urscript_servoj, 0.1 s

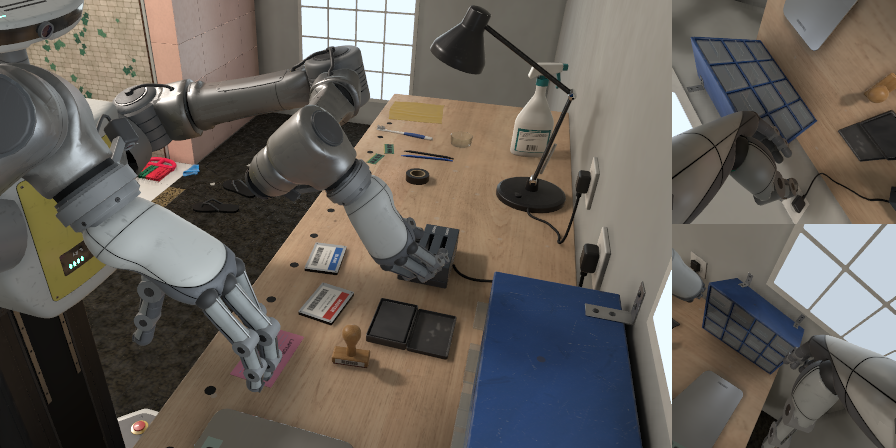R joints 74 80 -26 105 -96 100 -140, 539 -313 1222, 0 0 -100, 100 0 0, 104, tips 9 -10 133, 25 112 135, 7 113 135, -11 113 131. L joints 99 37 -76 108 59 -96 6, 675 40 1128, 48 71 -52, -52 70 48, 31, tips 15 -26 134, 25 -73 136, 6 -73 135, -11 -73 131. Torso joints 667. Camera 771 -640 1585, -27 81 -53, 95 31 0
servoj([1.2923, 1.4011, -0.4618, 1.8345, -1.6765, 1.7514, -2.4446]) # right
rq_move(0) # right
set_thumb([0.009, -0.010, 0.133]) # right
set_index([0.025, 0.112, 0.135]) # right
set_middle([0.007, 0.113, 0.135]) # right
set_ring([-0.011, 0.113, 0.131]) # right
servoj([1.7282, 0.6452, -1.3335, 1.8905, 1.0306, -1.6733, 0.1086]) # left
rq_move(179) # left
set_thumb([0.015, -0.026, 0.134]) # left
set_index([0.025, -0.073, 0.136]) # left
set_middle([0.006, -0.073, 0.135]) # left
set_ring([-0.011, -0.073, 0.131]) # left
set_torso([0.667])

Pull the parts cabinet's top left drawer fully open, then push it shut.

servoj([1.7492, 0.5891, -1.4284, 1.8816, 0.9739, -1.6241, -0.1198]) # left
rq_move(203) # left
set_thumb([0.016, -0.037, 0.132]) # left
set_index([0.025, -0.069, 0.135]) # left
set_middle([0.006, -0.070, 0.134]) # left
